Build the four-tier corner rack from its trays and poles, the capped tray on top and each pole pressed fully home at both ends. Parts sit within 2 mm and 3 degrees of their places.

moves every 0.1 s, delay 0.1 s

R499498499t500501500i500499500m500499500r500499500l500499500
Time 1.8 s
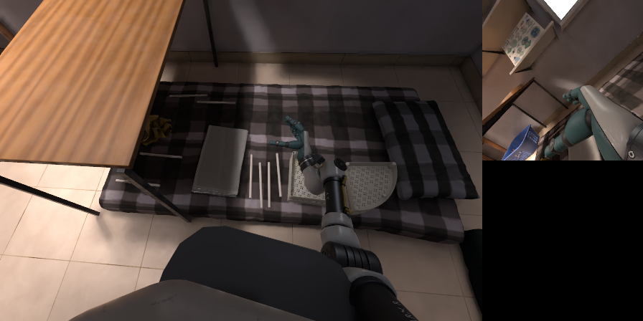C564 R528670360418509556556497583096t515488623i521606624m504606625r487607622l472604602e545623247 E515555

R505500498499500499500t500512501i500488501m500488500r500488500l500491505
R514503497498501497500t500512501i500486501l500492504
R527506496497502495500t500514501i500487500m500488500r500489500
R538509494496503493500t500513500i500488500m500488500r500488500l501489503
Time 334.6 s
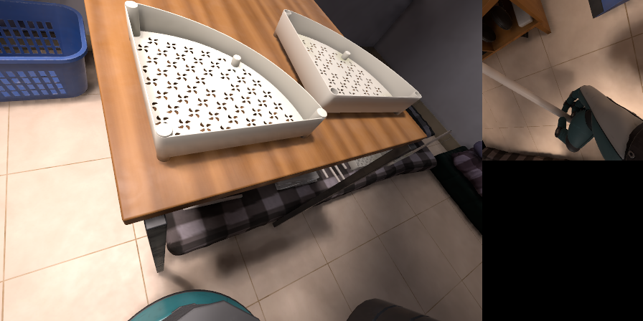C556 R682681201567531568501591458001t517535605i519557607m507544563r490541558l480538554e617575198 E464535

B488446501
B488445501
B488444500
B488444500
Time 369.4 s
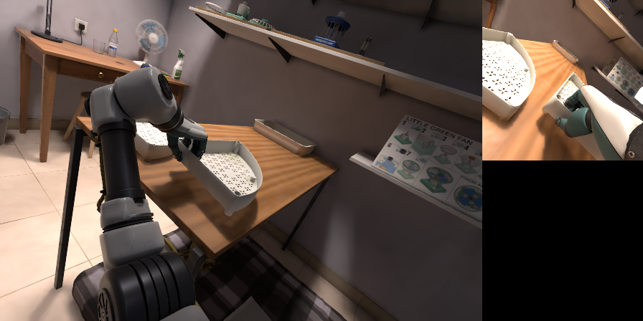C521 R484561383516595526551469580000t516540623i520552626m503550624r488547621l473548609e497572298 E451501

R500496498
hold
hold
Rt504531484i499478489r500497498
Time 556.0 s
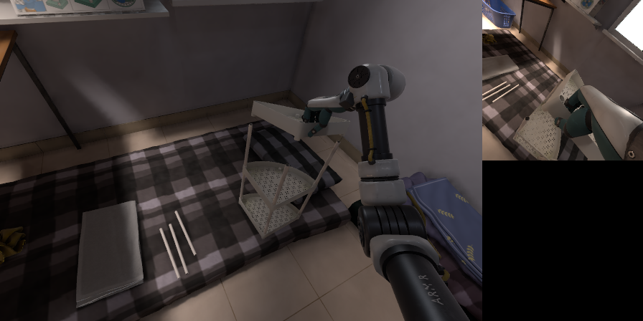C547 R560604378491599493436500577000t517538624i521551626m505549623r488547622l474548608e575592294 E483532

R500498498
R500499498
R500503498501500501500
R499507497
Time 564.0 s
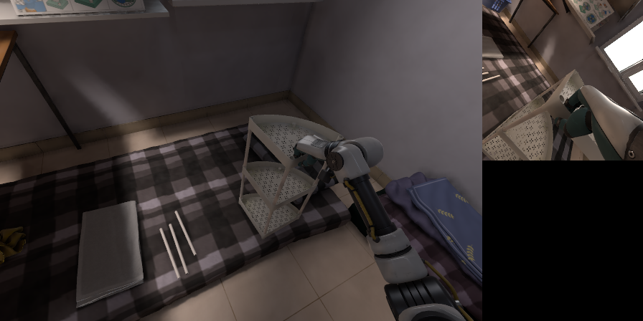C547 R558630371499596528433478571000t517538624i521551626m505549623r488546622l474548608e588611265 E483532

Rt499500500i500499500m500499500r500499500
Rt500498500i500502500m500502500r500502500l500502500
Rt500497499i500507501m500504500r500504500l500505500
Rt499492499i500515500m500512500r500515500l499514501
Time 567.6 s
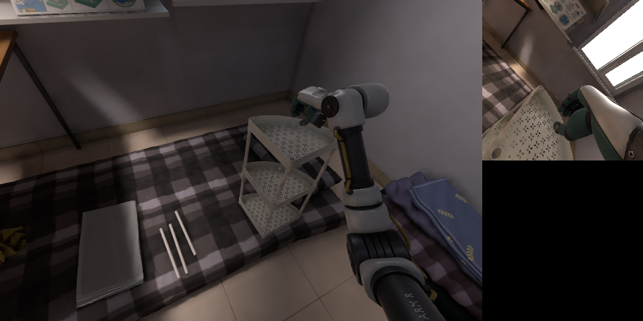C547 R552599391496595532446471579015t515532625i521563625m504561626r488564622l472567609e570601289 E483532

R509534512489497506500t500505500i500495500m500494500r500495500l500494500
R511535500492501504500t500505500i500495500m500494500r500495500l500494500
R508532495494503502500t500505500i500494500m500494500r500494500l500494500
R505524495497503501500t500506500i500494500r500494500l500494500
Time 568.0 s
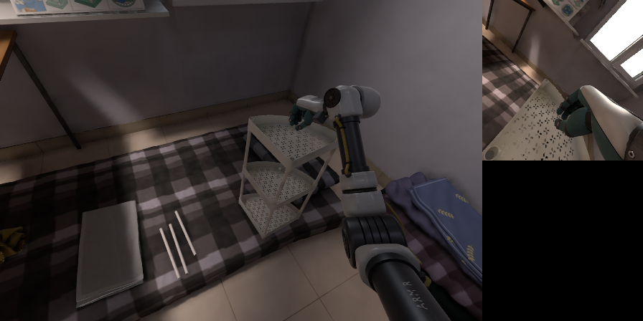C547 R556614393489598519447478582002t516538625i521557626m504553626r488557622l472559609e570599290 E483532

R502520497t499506500i500494500r500494500l500494500
R501519498499501500500t500506498i500497499m500498499
R500519498t501516493i499491496m500495497
R499519498t502517493i499491496
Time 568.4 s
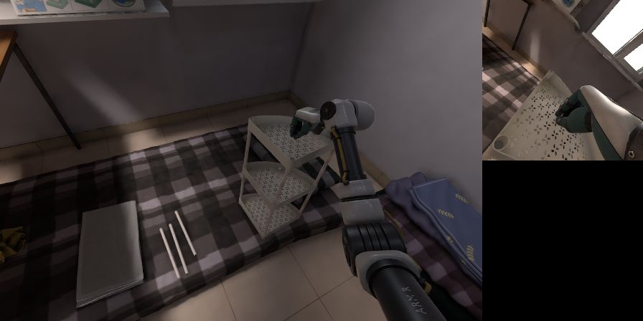C547 R556623392489598518449479583000t515543624i521553625m504550625r488551622l472553610e570602288 E483532

R500518499t501510497i500494498m500497499
R500516499t501503499i500497499m500499500
R500509499t500502499i500498499
hold
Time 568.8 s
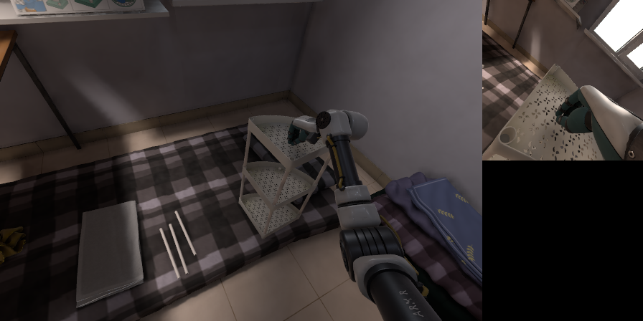C547 R556630392489598517449479584000t515543624i521553626m504550625r488551622l472553609e569604287 E483532

hold
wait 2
R499500499
R499503499
R499504498
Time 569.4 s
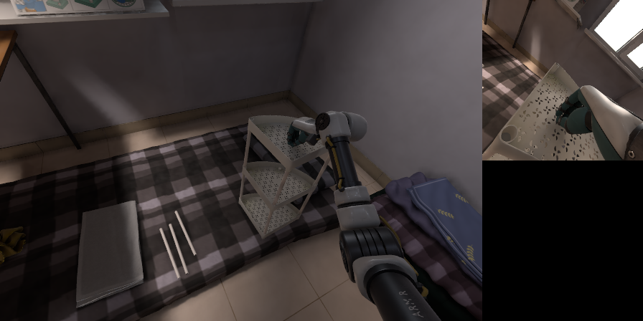C547 R556631392489598518449479583000t515543624i521553625m504550625r488551622l472553609e569604287 E483532

R500503498i500497499
R500504499t501508497i500494498m500498499
R501505499500501500500t503521491i499487495m500494497
R501506499t504531482i498481491m501491494
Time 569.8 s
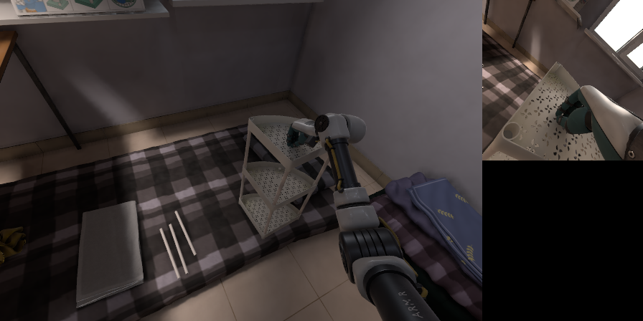C547 R556632393489598518449479583000t515545623i522553626m504550625r488551622l472553609e569604287 E483532

R502507499499502500500t505530483i497481491m501490495
R501507499i498480491
R500508498t505528484i498480490m501492496
Rm501492496
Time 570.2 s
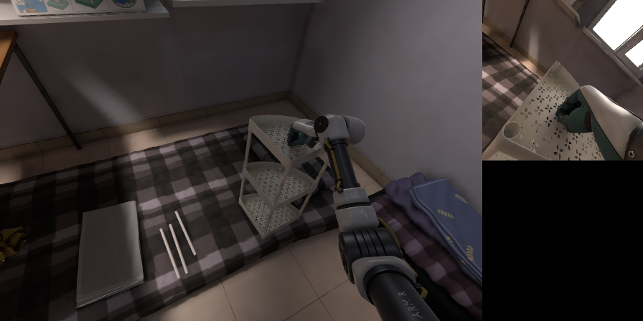C547 R557632394489598519451478584000t514549622i521553626m504549624r488551622l472553609e569605287 E483532

hold
R500508497
Ri496481491
hold
Rt504524486i496483492m501493497
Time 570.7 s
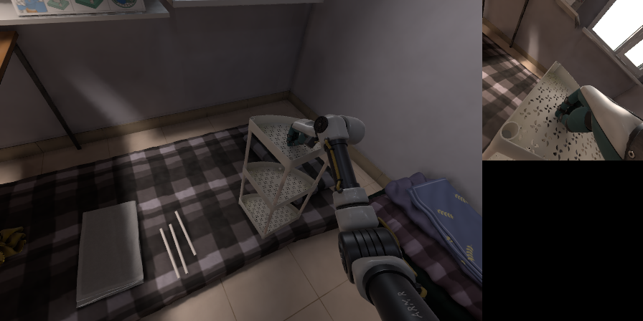C547 R557632394489597519451478584000t515551621i524552625m504548624r488551622l472553609e569605287 E483532

Rt503515491i497488495m500496498
Rt501507496i497493498m500498500
R500508497t500498500i497498500m500500501
Rt499495501i498500500m500501501
Rm500501501
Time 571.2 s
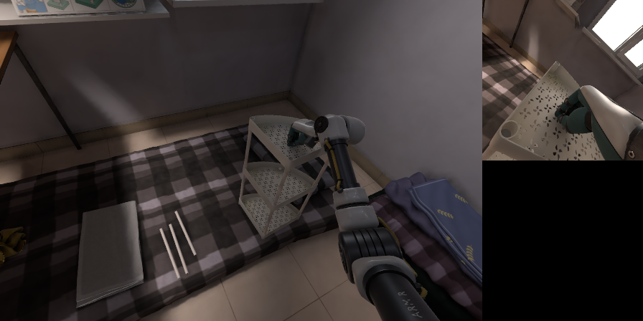C547 R557632394489597519451478584000t514548622i523553626m504548624r488551622l472553609e569605287 E483532

Rt500503498i499496498m500500501
Rt502516492i498489495m501496499
Rt504528485i498482491m501493497
Rt504528485i497482491
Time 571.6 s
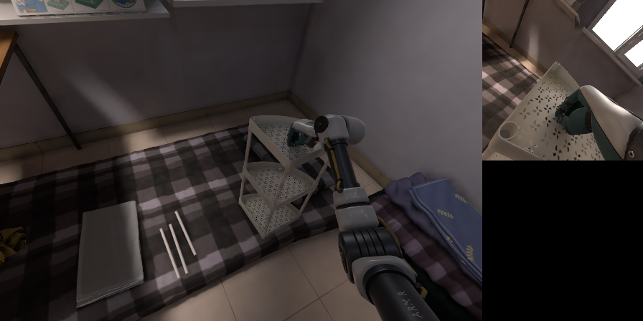C547 R557632394489597519451478584000t514549621i520553625m504548624r488551622l472553609e569605287 E483532

Ri500481491
Rt506527485i502478490m502493497
hold
hold
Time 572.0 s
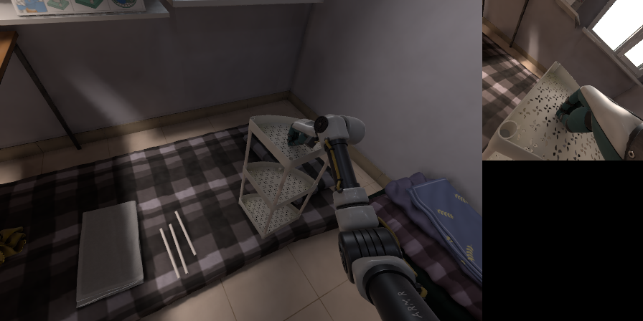C547 R557632394489597519451478584000t515551621i522554626m505549624r488551622l472553609e569605287 E483532

Rt503518489i498484493m499494497
Rt501510494i498488496m499497499
Rt500501498i498494498m499499500
Rt499493501i499499500m500502502
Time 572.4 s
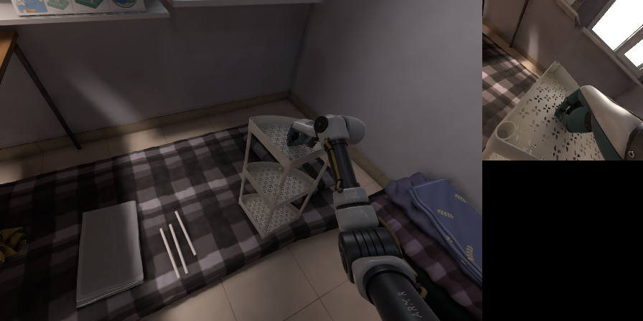C547 R557632394489597519451478584000t515550621i523553626m503548624r488551622l472553609e569605287 E483532

hold
Ri500499500
R500506497
R500503497
R500500497t499497501
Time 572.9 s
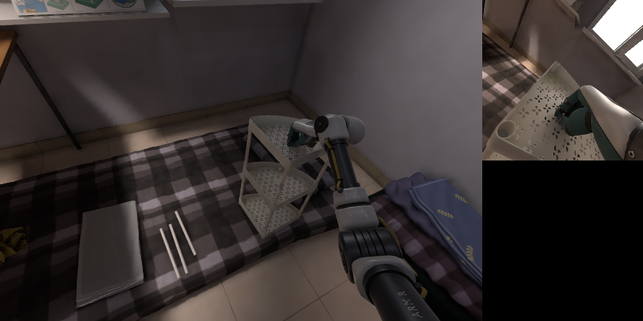C547 R557632394489598519451478584000t515547621i523553626m504548624r488551622l472553609e569604287 E483532

R500497497i499500500
R499493498t499496501i499500500m499503502
R499488498i500499500
R499480498i500499500
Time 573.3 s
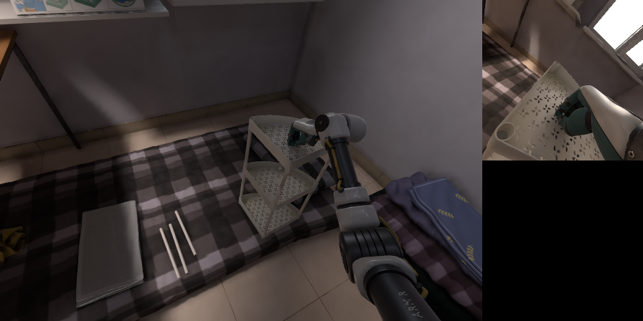C547 R557630393489598518451479585000t514546621i523554627m503549625r488551622l472553609e569604287 E483532

R500473498
R500467499t499499500
R500464499
R499469499
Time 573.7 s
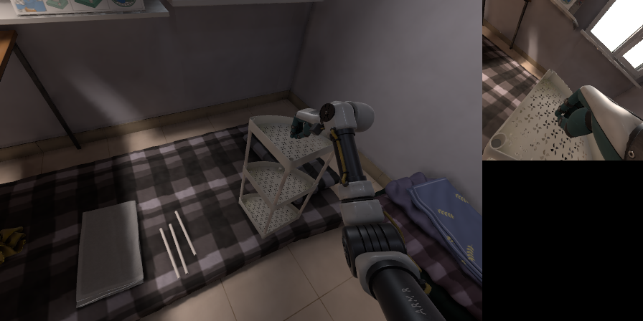C547 R557618393489598518451479585000t514544621i523553627m503550626r488551622l472553609e570601289 E483532

R499476499i500499500m501499500
R499486499
Rm501499499
Rt499500501i499499499
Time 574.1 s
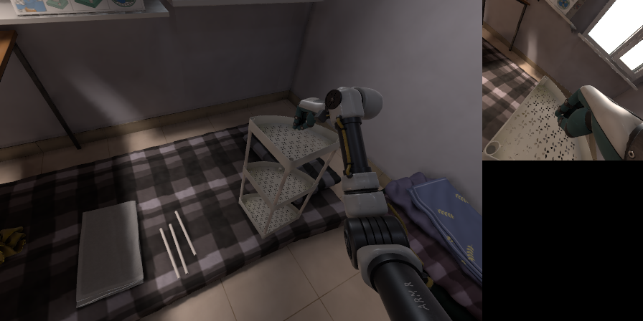C547 R557612393489598518451479585000t514544621i523553627m504550626r488551622l472553609e570599291 E483532

Ri499499499
Rt499501500
Ri500499500
R500499499t499500500i500498500
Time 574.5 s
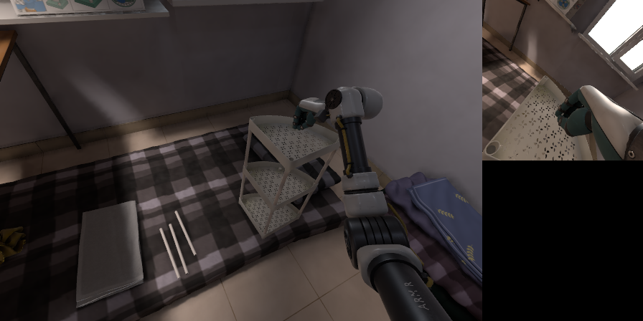C547 R557612393489598518451479585000t514545622i522553626m504551626r488551622l472553609e570599291 E483532

hold
hold
Ri499498499
hold
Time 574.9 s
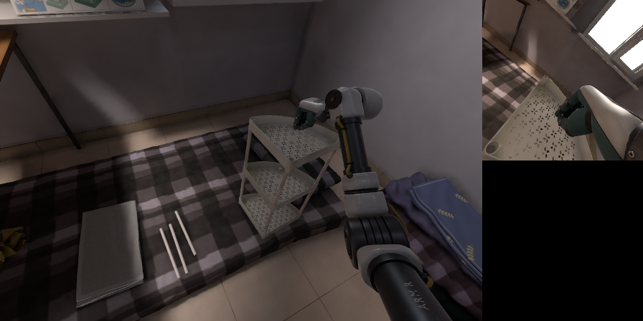C547 R557612393489598518451479585000t513544622i522552626m504551626r488551622l472553609e570599291 E483532

hold
Rt499499500i500501500m500498499
Rt498487504i500513503m501493493r500497497l501499499
Rt497471505i499531503m502487475r502486482l505491493
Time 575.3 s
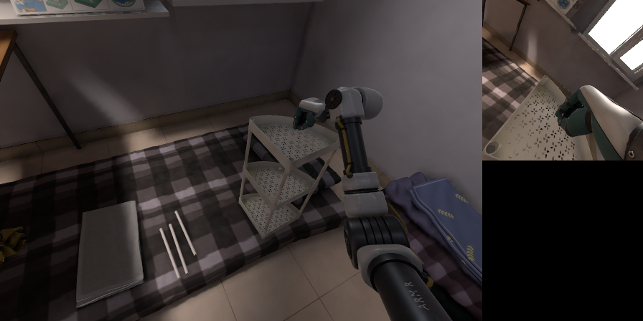C547 R557612393489598518451479585000t514542623i522557627m504549624r488550621l473553609e570599291 E483532

Rt498453501i496544498m502490459r503484461l510482475
Rt500459497i496536495m501499463r501494454l506486460
Rt502472496i495522495r500504467l500499463
Rt502486497i497512496m500503493l498504478
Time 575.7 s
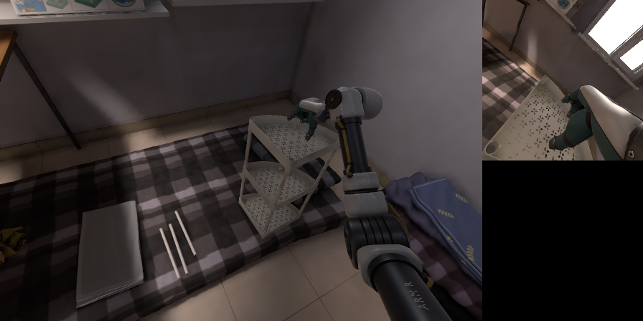C547 R557612393489598518451479585062t512493624i517599626m506541579r490538570l480536568e570599291 E483532

Rm500502497
Rt501498500m500502497
Rt501500500r500501499l500500498
hold
Rt501501501m500500499
hold
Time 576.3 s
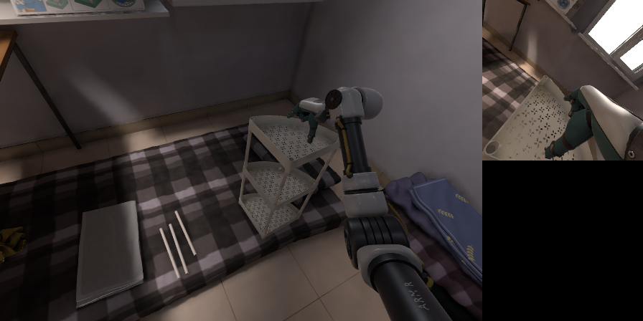C547 R557612393489598518451479585070t514487623i516602625m506543575r490540566l478539559e570599291 E483532

hold
hold
B501499503
B503497511
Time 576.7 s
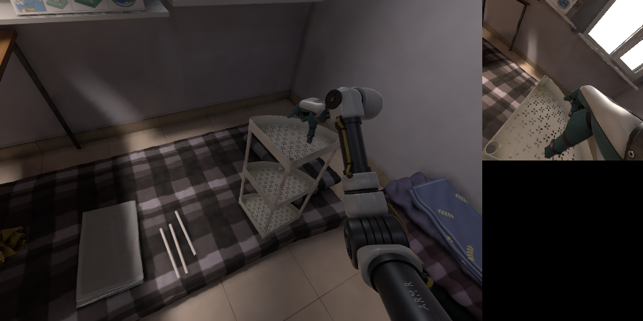C547 R557612393489598518451479585069t515488623i516602625m506543574r490540566l478539559e570599291 E483532

B507494523
B512491536
B516489548
B519486558
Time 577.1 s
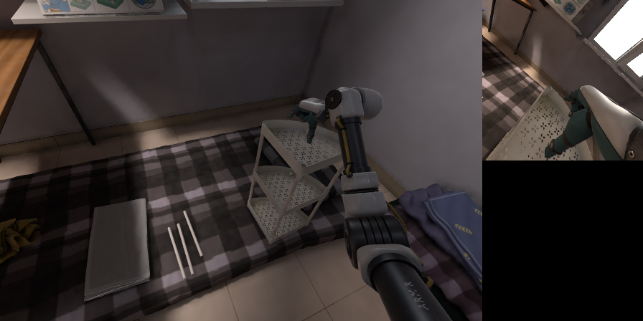C547 R557612393489598518451479585069t515488623i516602625m506543574r490540566l478539559e570599291 E483532

B521484566
B523483573
B524483577
R499498498 B525482579
